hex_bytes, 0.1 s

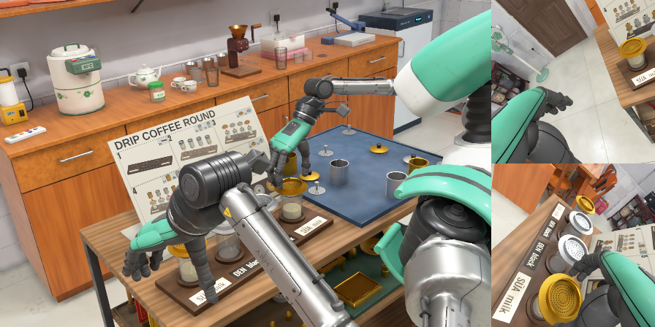R 71 557 1066, 0 100 0, -81 0 -59, 70, tips 15 5 125, 24 89 125, 6 90 126, -10 40 66, -22 39 59. L -125 442 557, 0 100 0, 80 0 -61, 96, tips 15 12 123, 21 -106 124, 4 -106 125, -13 -107 122, -28 -104 102. Base. Camera 685, -3 43 90, 100 7 0

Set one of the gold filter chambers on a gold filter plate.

7DB71A7C88007FF8324848008008008017F48008007EF7FF800800800800800800800800800800800800000800800800800800800800800800800800800800800800800800800
